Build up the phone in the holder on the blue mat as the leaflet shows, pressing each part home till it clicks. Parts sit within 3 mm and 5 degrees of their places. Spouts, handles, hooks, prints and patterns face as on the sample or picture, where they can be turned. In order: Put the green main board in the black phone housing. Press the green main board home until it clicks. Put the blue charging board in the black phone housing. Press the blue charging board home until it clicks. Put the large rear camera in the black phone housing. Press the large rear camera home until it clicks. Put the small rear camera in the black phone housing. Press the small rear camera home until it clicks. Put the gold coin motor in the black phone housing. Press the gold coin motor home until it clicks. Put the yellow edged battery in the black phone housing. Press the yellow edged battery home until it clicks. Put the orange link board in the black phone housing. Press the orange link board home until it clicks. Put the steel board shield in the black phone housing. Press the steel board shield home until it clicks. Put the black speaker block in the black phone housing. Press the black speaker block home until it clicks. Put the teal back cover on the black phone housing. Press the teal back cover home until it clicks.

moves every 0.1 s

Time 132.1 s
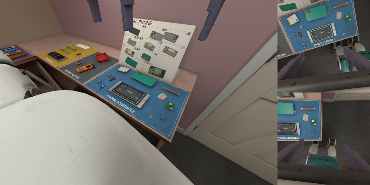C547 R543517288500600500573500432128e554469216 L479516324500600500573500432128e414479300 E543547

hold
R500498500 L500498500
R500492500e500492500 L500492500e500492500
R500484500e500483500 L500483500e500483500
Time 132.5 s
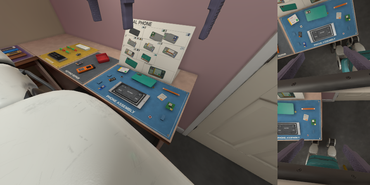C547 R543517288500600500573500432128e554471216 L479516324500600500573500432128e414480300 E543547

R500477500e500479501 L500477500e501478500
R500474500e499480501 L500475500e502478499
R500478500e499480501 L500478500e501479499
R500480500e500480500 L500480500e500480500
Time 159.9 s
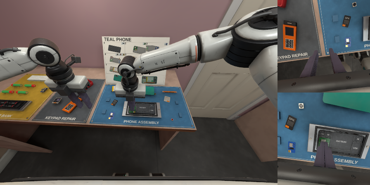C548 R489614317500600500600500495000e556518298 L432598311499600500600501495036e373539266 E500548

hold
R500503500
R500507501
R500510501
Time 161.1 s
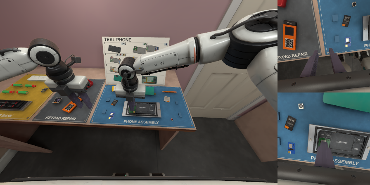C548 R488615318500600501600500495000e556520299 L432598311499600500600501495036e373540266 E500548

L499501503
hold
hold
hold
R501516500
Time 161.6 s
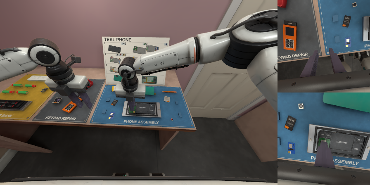C548 R488615318500600501600500495000e556519299 L432598311499600500600501495036e373540266 E500548

R501519500
R501521500
R501523500
R501523500
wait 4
L499502503
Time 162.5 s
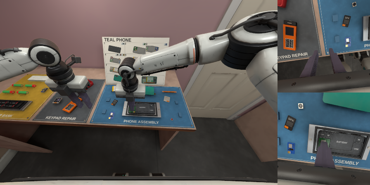C548 R488615318500600501600500495000e555520300 L432598311499600500600501495036e373540267 E500548

L499502504
hold
hold
hold
R501506500
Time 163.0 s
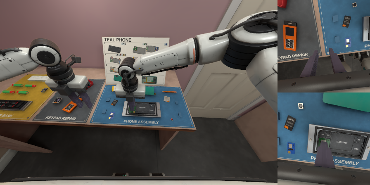C548 R488615318500600501600500495000e555520300 L432598312499600500600501495036e373540267 E500548

R503490500499500500521 L501503502
R511483498500502500500e512484496 L509507500
R522483495501503500500 L520512498
R535489494500505500500 L533516498
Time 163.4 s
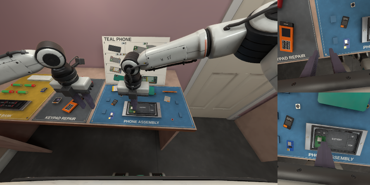C548 R494609316500600500600500493000e561515297 L436601311500600500600500495036e375541269 E500548

R545493493499507500500 L542518499
R549494492500507500500 L544517498e524508526
R549494490500507500500 L540516498e525505524
R548494490499508499500 L530516498
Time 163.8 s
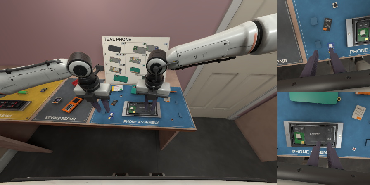C548 R514606313499600501598501482021e581510292 L454609310499600500600501495036e386544280 E500548

R548495491499508499500e541492480 L519514499
R549495491500507499500e542494476 L508509499
R549494491500507499500e542498473 L502503500
R549495491499507499500e540501471
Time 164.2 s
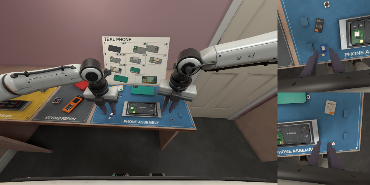C548 R536604309500600501596501471021e600508281 L459613310499600500600501495036e390546283 E500548

R549495491499507499500
R548494491500507500500e540515466
R548494491500507500500e540521463
R546494492499507499500e535525464
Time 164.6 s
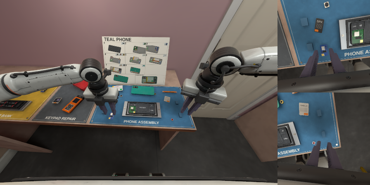C548 R557601305499600500592501461021e619514265 L459613310500600500600500495036e390546283 E500548

R542493493499507499500
R533492494500505499500
R522492496500503499500
R511496498
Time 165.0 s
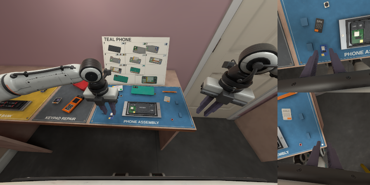C548 R572598302499600500589501454021e628521253 L459613310500600500600500495036e390546283 E500548

R503499500500501499500
hold
hold
hold
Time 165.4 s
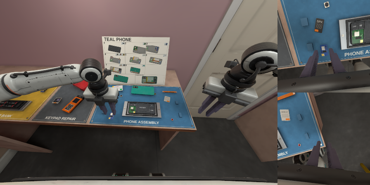C548 R572597302500600500588500453021e628521252 L459613310499600500600501495036e390546283 E500548

hold
L501500499
L501500498
hold
hold
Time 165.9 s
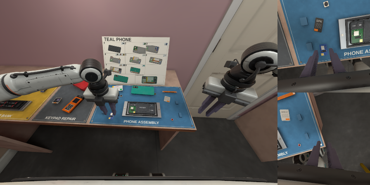C548 R572597302500600500588500453021e628521252 L460612310499600500600501495036e390546283 E500548

L500507500500501499500
L500515500
L499516500
L500512500
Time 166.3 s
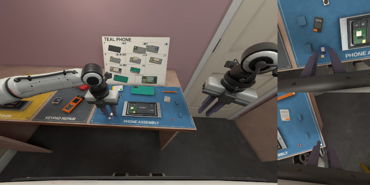C548 R572597302500600500588500453021e628521252 L460617310500600500600500495036e389548282 E500548

L500508500
L500505500
L500503500
hold
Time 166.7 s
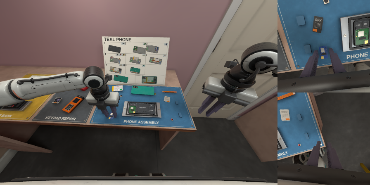C548 R572597302500600500588500453021e628521252 L460619310500600500600500495036e389549282 E500548

L500503500500500500500
hold
hold
L500502500
L500502500500500500486
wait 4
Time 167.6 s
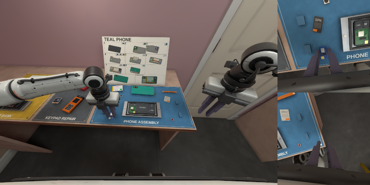C548 R572597302500600500588500453021e628521252 L460619310500600500600500495025e390549282 E500548

hold
L500501500500500500495
L500498500
L501494500
L509487501
L519482502
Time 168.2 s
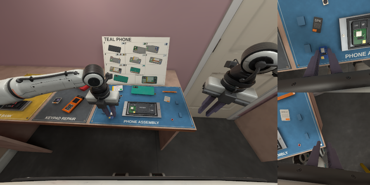C548 R572597302500600500588500453021e628521252 L461616310500600500600500495025e391548283 E500548

L533483504
L545486505
L550490505
L551494505e546497520
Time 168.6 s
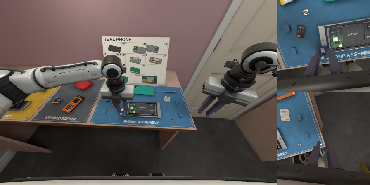C548 R572597302500600500588500453021e628521252 L479610312499600500600501495025e407547293 E500548

L551497506e548495517
L552499506501499499500
L552501506
L550502505
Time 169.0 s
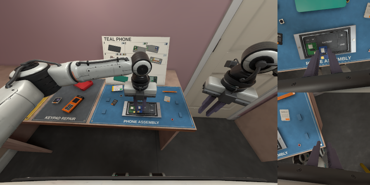C548 R572597302500600500588500453021e628521252 L502609314499600500600501496025e429545299 E500548

L542505504
L533507504
L521508503
L510508501
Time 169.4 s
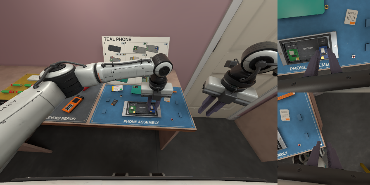C548 R572597302500600500588500453021e628521252 L517612316500600500600500495025e443547299 E500548

L502505501
L500502501
hold
hold
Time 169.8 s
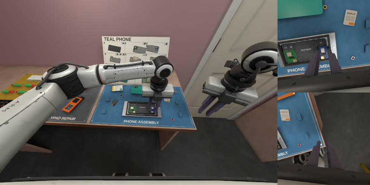C548 R572597302500600500588500453021e628521252 L517613316500600500600500495025e444548299 E500548

L497500499
L495500499
hold
hold
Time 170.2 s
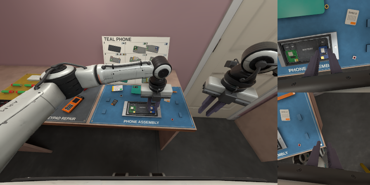C548 R572597302500600500588500453021e628521252 L516613316500600500600500495025e442548299 E500548

hold
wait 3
L500501500499500500510
L500501500499500500506
hold
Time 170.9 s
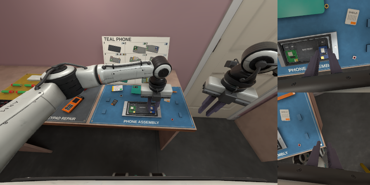C548 R572597302500600500588500453021e628521252 L516613316500600500600500495025e443548299 E500548

hold
L500500500501500500468
hold
hold
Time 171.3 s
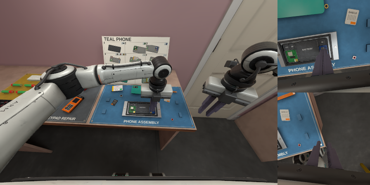C548 R572597302500600500588500453021e628521252 L516613316500600500600500495000e443548299 E500548

hold
hold
L500503500
L500507500
L500510500
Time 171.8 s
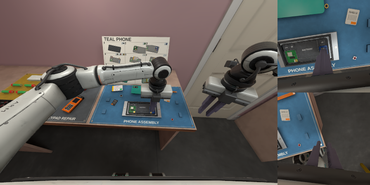C548 R572597302500600500588500453021e628521252 L516614316500600500600500495000e443548299 E500548

L500513500
L500514500
hold
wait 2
R501500502
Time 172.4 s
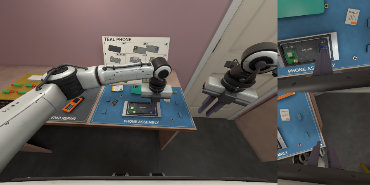C548 R572597302500600500588500453021e628521253 L516614317500600500600500495000e443549300 E500548

R501500503
hold
R501501502
hold
hold
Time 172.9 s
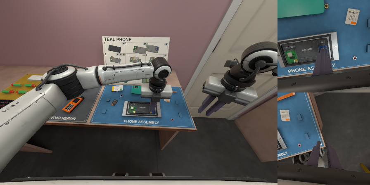C548 R573597303500600500588500453021e628521253 L516614317500600500600500495000e443549300 E500548

L500519500
L500523500
hold
hold
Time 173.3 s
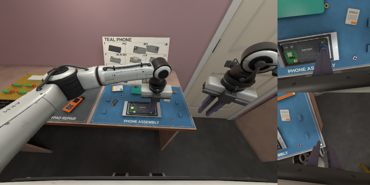C548 R573597303500600501588500453021e629521253 L516615317500600500600500495000e443549300 E500548

L500523500
L500523501500500500500
Le499506499
hold
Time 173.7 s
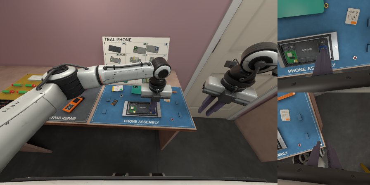C548 R573597303500600501588500453021e629521253 L516615317500600499600500495000e443549300 E500548

hold
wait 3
R501502503
hold
hold
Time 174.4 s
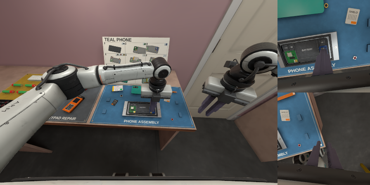C548 R573597303500600501588500453021e628521253 L516615317500600499600500495000e444548300 E500548

hold
L500505501
R499502502 L498490502501500500524
R490508502 L490484507501498500500
R478514500 L479484512501497500500
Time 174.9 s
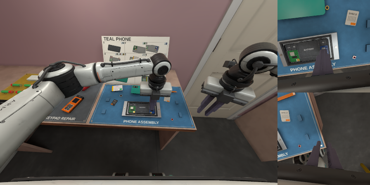C548 R571599303500600500588500453021e627521254 L514611317500600499600500496008e441546299 E500548

R464518501 L467492520501496500500
R455518503e473489540 L460496526500495500500
R452517503e468489541 L456498528500494500500
R456517502e468495537 L456499527500494500500
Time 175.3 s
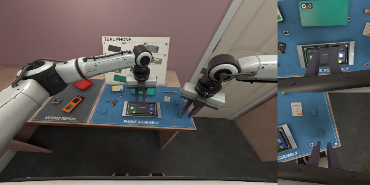C548 R553606303501600500588499453021e616517270 L498608327500600500600500503024e428545299 E500548

R467517502 L456501527500494500500
R479515502 L457502527500494500500
R490509501 L458505526500494500500
R497503500 L462506524500495501500e481499494
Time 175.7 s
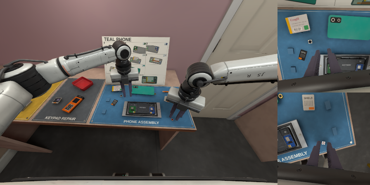C548 R543612304500600500588500453021e608517279 L478609339501600500599499513024e416545297 E500548

L470508518501496501500e488498497
L480509512501497500500
L490506506
L497502502
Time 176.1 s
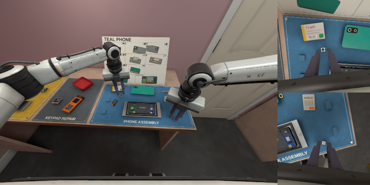C548 R543612304500600500588500453021e608518279 L469612345501600500599499517024e412546295 E500548

L500500500500500501500
hold
hold
hold
R500500499
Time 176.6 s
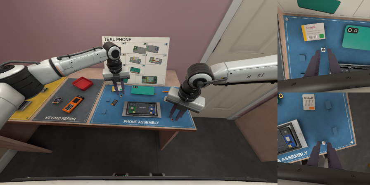C548 R543613304500600500588500453021e608518279 L469612345500600500599500517024e412545295 E500548

hold
R500499499
hold
hold
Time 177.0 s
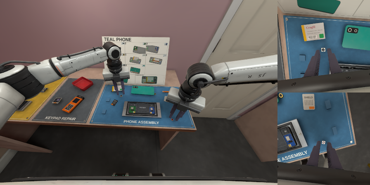C548 R543612304500600500588500453021e608518279 L469612345500600500599500517024e412545295 E500548

hold
L500504501500503500500
L499508501500505500500
L499512500500504500500
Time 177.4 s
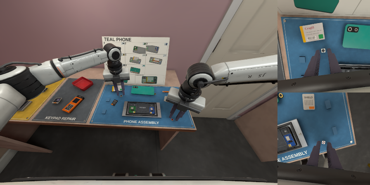C548 R543612304500600500588500453021e608518279 L469614345500600500599500512024e413546295 E500548

L499513500500503500500
L499510501
L500507501
L500504500
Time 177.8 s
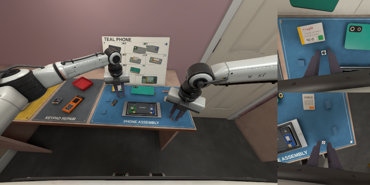C548 R543612304500600500588500453021e608518279 L468619345500600500599500511024e413548295 E500548

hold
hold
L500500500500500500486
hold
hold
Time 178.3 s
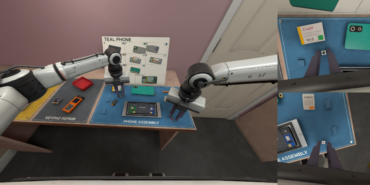C548 R543612304500600500588500453021e608518279 L468619345500600500599500510013e413549295 E500548

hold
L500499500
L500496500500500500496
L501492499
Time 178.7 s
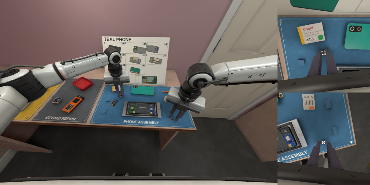C548 R543612304500600500588500453021e608518279 L468617345500600500599500510013e413548295 E500548

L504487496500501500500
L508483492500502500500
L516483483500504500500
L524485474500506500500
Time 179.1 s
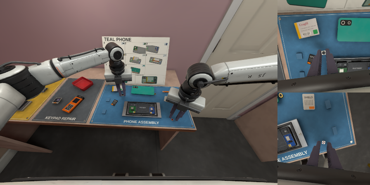C548 R543612304500600500588500453021e608518279 L474611340500600500600500506014e413546295 E500548

L528491469500506500500
L528498469499506500500e509498503
L523504475499506500500
L517507482499504499500
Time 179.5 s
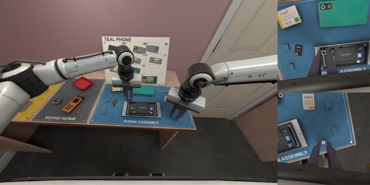C548 R543612304500600500588500453021e608518279 L485610328500600500600500497013e416545297 E500548

L510509489499502499500
L504508496500501500500
L501504499
hold
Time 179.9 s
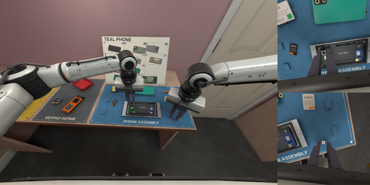C548 R543612304500600500588500453021e608518279 L487612326500600500600500496013e417547297 E500548

hold
L500501500
L500503500
hold
L500501500500500500510
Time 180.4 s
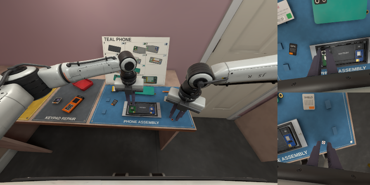C548 R543612304500600500588500453021e608518279 L487613326500600500600500496013e417547297 E500548

L500500500500500500506
hold
hold
hold
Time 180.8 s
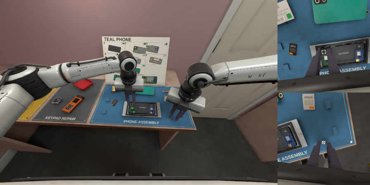C548 R543612304500600500588500453021e608518279 L487613326500600500600500496019e417547297 E500548

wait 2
L501498498
L502497497500500500481
hold
L501499499
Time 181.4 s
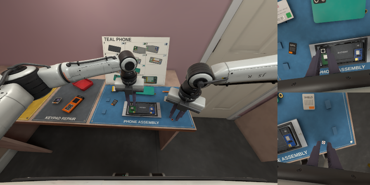C548 R543612304500600500588500453021e608518279 L487613325500600500600500495019e417547297 E500548

hold
L500500500
hold
hold
L500503500
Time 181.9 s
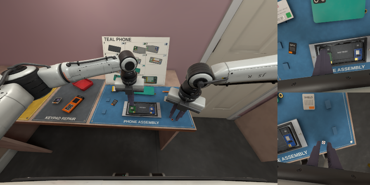C548 R543612304500600500588500453021e608518279 L487613325500600500600500496000e417547297 E500548

L500506500
L500508500
L500507500
L500510500
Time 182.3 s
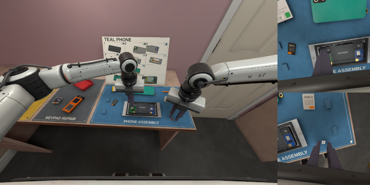C548 R543612304500600500588500453021e608518279 L487614325500600501600500496000e418548297 E500548

L500512500
R500501501 L499513500
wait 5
R500500502
hold
R500501502
